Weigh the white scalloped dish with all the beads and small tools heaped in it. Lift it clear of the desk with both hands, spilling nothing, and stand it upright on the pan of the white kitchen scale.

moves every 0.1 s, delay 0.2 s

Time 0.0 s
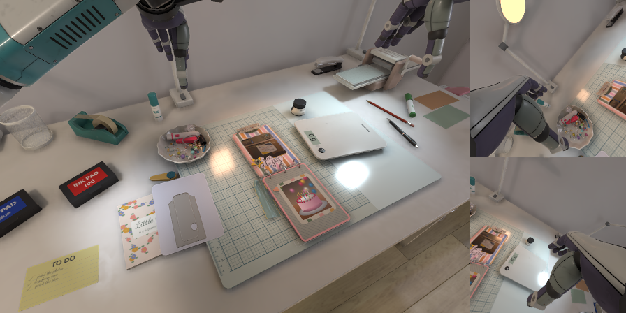C546 R574540354500600500484500599093t515490622i521603619m504605623r487605619l472601598e621541280 L474552366500600500516500401093t515510622i521397619m504395623r487394619l472398598e415535297

hold
Lm500501500
Li498500500m500515501r500508502l500502501
Li496500500m500539494r500536501l501519507
Li495500500m501558477r501558485l504543503
Lm502551466r503560464l509560482
Lm502529471r504538462l509548467
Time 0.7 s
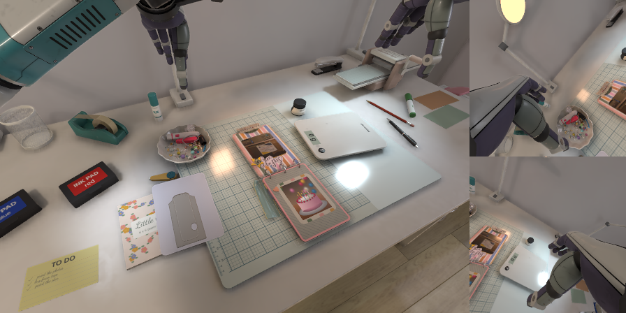C546 R574540354500600500484500599093t515490622i521603619m504605623r487605619l472601598e621541280 L474552366500600500516500401080t515510622i518397619m504434617r487430620l473419605e415535297

Lr503516472
Lm501503493l503507484
hold
Rm500499500 Lr500501498l501501498
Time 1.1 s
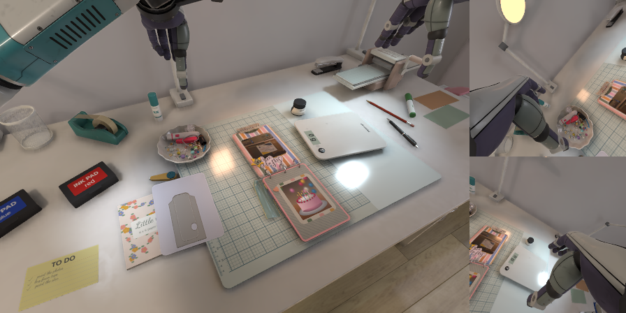C546 R574540354500600500484500599093t515490622i521603619m504605623r487605619l472601598e621541280 L474552366500600500516500401065t515510622i516397619m506463588r491468581l481467573e415535297

Ri498500500m500485501r500493502l500498501 Lr500500498
Ri496500500m500461494r500464501l501481507
Ri495500500m501442477r501442485l504457503 Lr500500499
Rm502449466r503439464l509440482
Rm502471471r504462462l509452467
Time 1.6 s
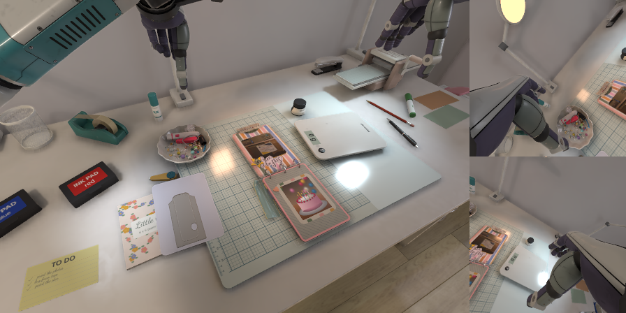C546 R574540354500600500484500599086t515490622i518603619m504578621r487583623l472590603e621541280 L474552366500600500516500401065t515510622i516397619m507464587r491468578l481468571e415535297

Rr503484472
Rm501497493l503493484
hold
R497501500t500504500i499497501r500499497l501499498 L498500500t500496500i499503501
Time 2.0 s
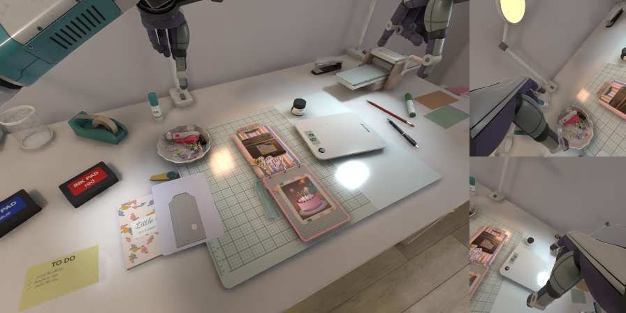C546 R574540354500600500484500599065t515490622i516603619m506537589r491532582l481534574e621541280 L474552366500600500516500401065t515510622i516397619m507464587r492468578l481468571e415535297

R491502501500500501500t500508500i499494502r500500498 L496502500500500499500t500492500i499506502
R481506503500501503500t500510500i499491503 L491505501500501497500t500490500i500509503
R471510505500502505500t500511500i500490503 L487507501501502495500t500489500i500510503
R461514507500502506500t500511500i500490502 L482510502501502493500t500489500i500510502
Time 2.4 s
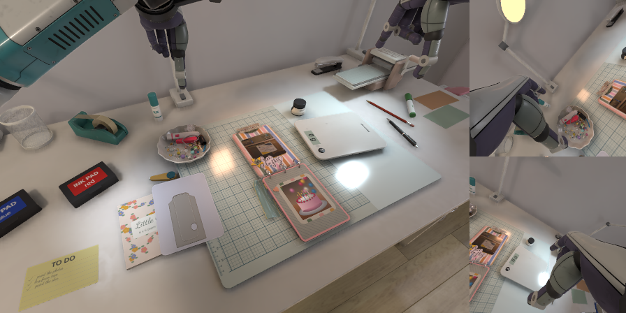C546 R571541354499600500484500599057t515496622i515599620m507536587r491531578l481532571e619543282 L472553366501600500516500401057t515504622i515401620m507464587r492468578l481468571e413537295

R454517508500502508500t500511500i500489502 L479512502500502492500t500489500i500511502
R452519509499503509500t500510500i500490501 L477513503500503492500t500490500i500510501
R452520508499503509500t500503500i500495501l501500499 L477514503501503491500t500497500i500505501r500500499l501500499
R452521508500503509500t501517498i501481500m500499497r500499496l501499497 L477516502501503491500t501482498i501519500m500501497r500501496l501501497
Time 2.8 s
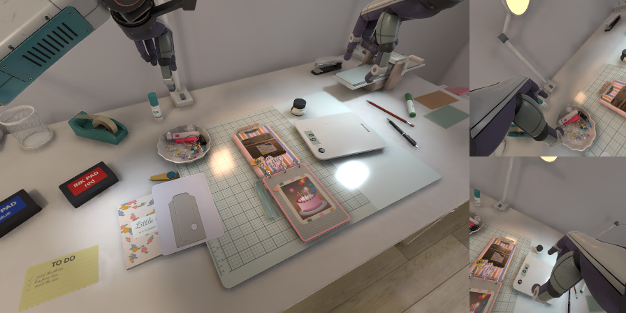C546 R553547357488599500487499599037t515509622i515586623m507536587r492532578l481532571e610551291 L465557367511599500513499401037t515491622i515414623m507464587r492468578l481468571e405542289

R452522508500503509500t500496500i500499500m499500500r500500499l501500500 L478516502501503491500t500504500i500501500m499500500r500500499l501500500
R454523508500503509500t500497500m500500501 L478517503501503490500t500504500m500500501r500500501
R454524509500503510500t500495501i500506500r500500501 L478518503501503490500t499505500i499494499
R454526508500503511500t500502500i500502500r500500501 L478519502500503490500i500498500m500500501
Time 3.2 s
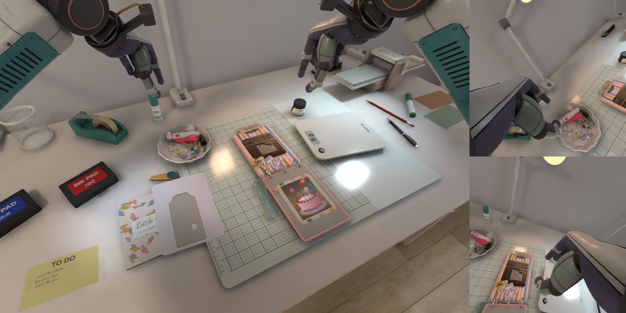C546 R531557361475597499492499600025t515516622i515576623m506536586r492531577l482532570e598560297 L456564368525597501508499400025t515484622i516424623m506464586r492469577l482468570e397549281

R455527507500503511500t500502500i500501500 L479520502500503489500t500498500i500499500
R457528507500504511500 L479521502501503489500
R458530507499504511500 L480521502501503489500
R462530507499503511500 L481522503501503489500
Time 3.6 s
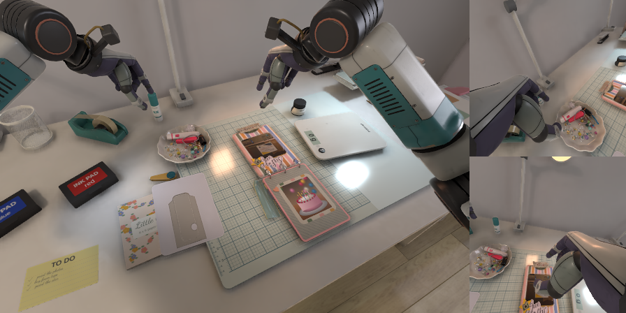C546 R511568365460592500497499600029t515514622i515580623m507536587r492531578l482532571e586571298 L447573369540592499503498400029t515486622i515419623m506464587r492469578l482468571e393556273

R467528506500503511500 L484521503501503489500e497510490
R476522504501503509500 L488516501501503492500
R485514502500502506500 L492510500500502495500
R493507501 L497505500500501497500
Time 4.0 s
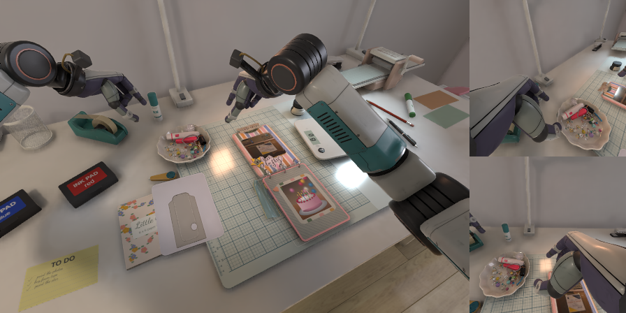C546 R494581368446584501502500600029t515514622i515581623m507536587r492531578l482532571e577580295 L439582371555584498498500400030t515486622i515419623m506464587r492469578l482468571e392560269

R497502500
hold
hold
R501500500
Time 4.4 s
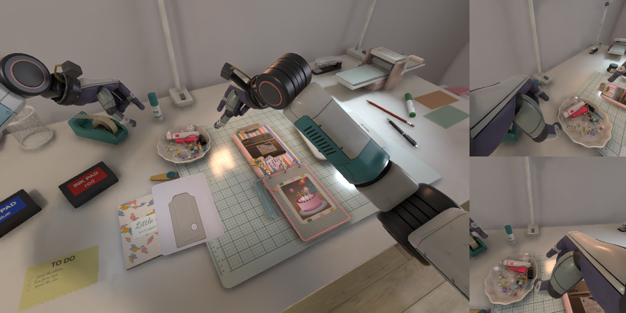C546 R491584369443582502503500600029t515514622i515581623m507536587r492531578l482532571e575582295 L438584371558582498496500400030t515486622i515419623m506464587r492469578l482468571e392561269

hold
hold
R501499500 L500499499
hold
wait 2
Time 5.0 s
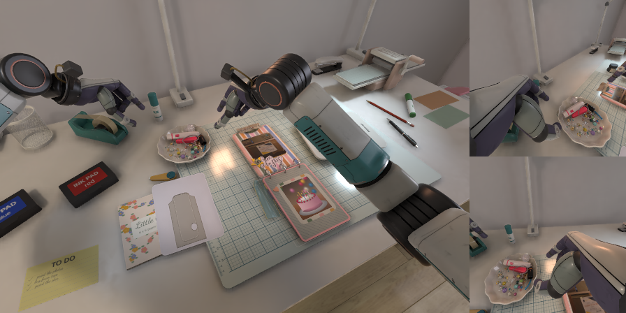C546 R492584369443582502503500600029t515514622i515581623m507536587r492531578l482532571e575582295 L438584370557582498496500400030t515486622i515419623m506464587r492469578l482468571e392561269

Re508493503
Re517482508
Re521476510
Re520475510
Re519474510
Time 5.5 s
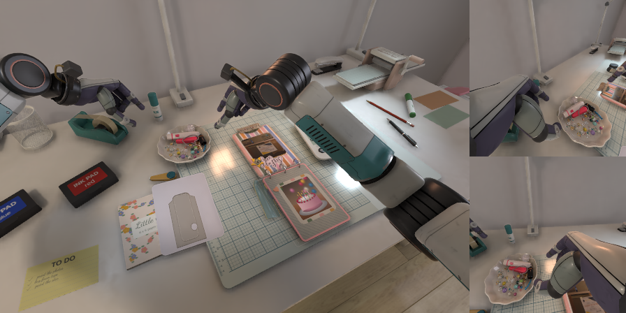C546 R491584369443582502504500600029t515514622i515581623m507536587r492531578l482532571e581575298 L438584371557582498496500400030t515486622i515419623m506464587r492469578l482468571e392561268

Re517473510
Re514475509
hold
hold
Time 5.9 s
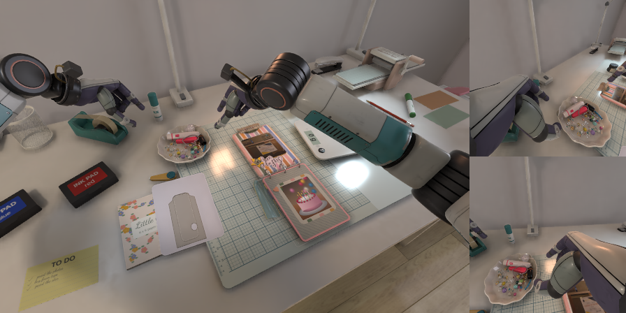C546 R492584369443582502504500600029t515514622i515581623m507536587r492531578l482532571e588564302 L438584370557582498496500400030t515486622i515419623m506464587r492469578l482468571e392561269

hold
R500502499e497509498 L500503500e502506500
R500511500e492528495 L500511500e506520501
R500521500e487545493 L501520500e507532502
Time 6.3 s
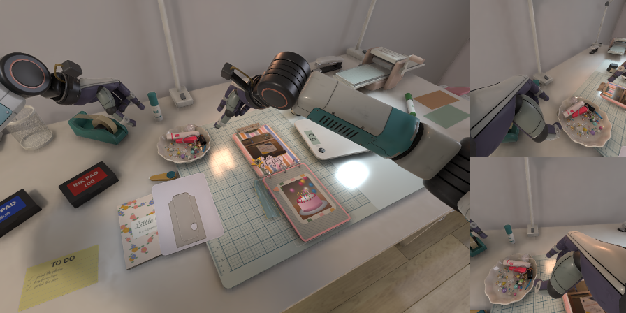C546 R492584369443582502504500600029t515514622i515581623m507536587r492531578l482532571e588564302 L438584370557582498496500400030t515486622i515419623m506464587r492469578l482468571e392562269

R499525500e485551492 L501525500e507536502
R500524500e485548492 L500524500e506535502
R500521500e485544493 L500521499e505532502
R500515499e485539496 L501515500e504529503
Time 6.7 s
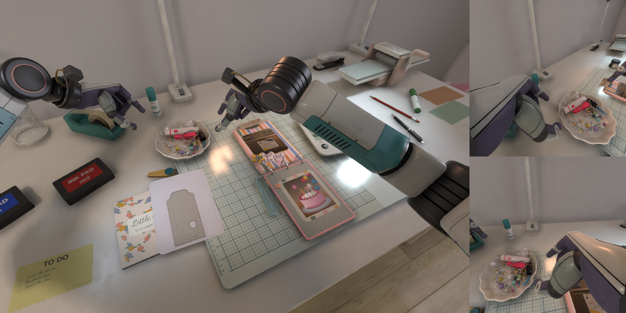C546 R492586367443582502503500600029t515514622i515581623m507536587r492531578l482532571e582577296 L439586368557582498496500400030t515486622i515419623m506464587r492469578l482468571e395569267

R500506499e485530497 Le503521504
R500499499e490516497 L500499499
hold
L500499499
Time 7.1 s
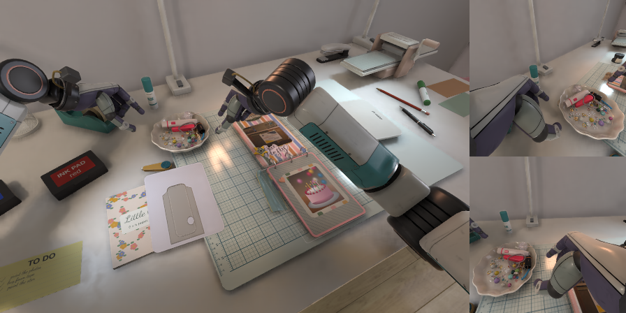C546 R492583364443582502503500600029t515514622i515581623m507536587r492531578l482532571e577582292 L439583366558582498496500400030t515486622i515419623m506464587r492469578l482468571e397570266

hold
hold
Re508493503
Re517483508
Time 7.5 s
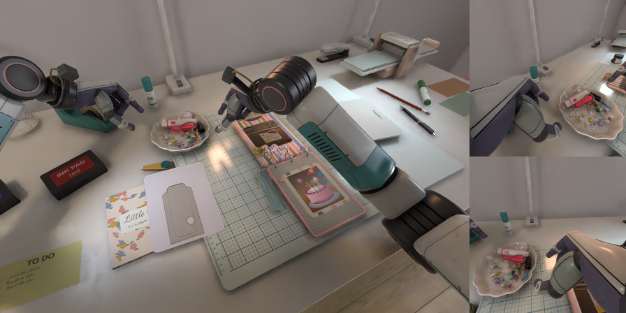C546 R492583364443582502503500600029t515514622i515581623m507536587r492531578l482532571e577582292 L439583366557582498496500400030t515486622i515419623m506464587r492469578l482468571e397570266

Re522476511
Re521474511
Re519473510
Re517472510
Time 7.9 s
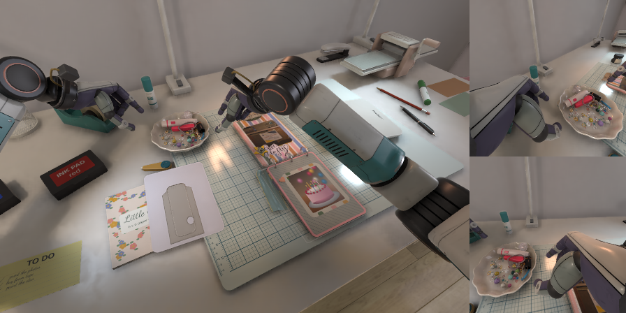C546 R492583364443582502504500600029t515514622i515581623m507536587r492531578l482532571e585573297 L439583366557582498496500400030t515486622i515419623m506464587r492469578l482468571e397570266

Re513476508
hold
hold
hold
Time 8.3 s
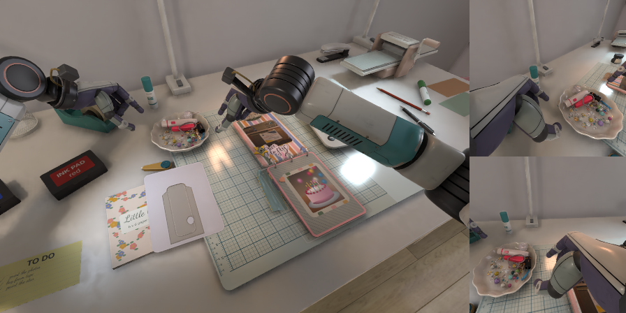C546 R492583364443582502504500600029t515514622i515581623m507536587r492531578l482532571e590564300 L439583366557582498496500400030t515486622i515419623m506464587r492469578l482468571e397570266

R499504500t500497500i500503500 L502504499t500503500i500497500
R497508500 L504508498500499500500
R494513500500499500500 L507513498500498500500
R492517500501498501500e496505499 L508516498
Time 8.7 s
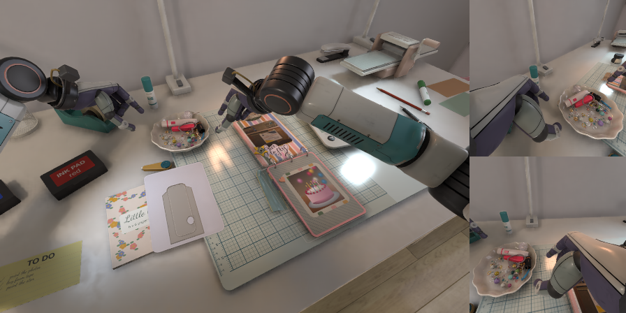C546 R492585365443582502504500600031t515513622i515582623m507536587r492531578l482532571e589565300 L440585366557582498496500400031t515487622i516418623m506464587r492469578l482468571e397571265

R492517500 L509517497500499500500
R492513500 L509513498
R491508499 L509509499
R492506500 L508506500
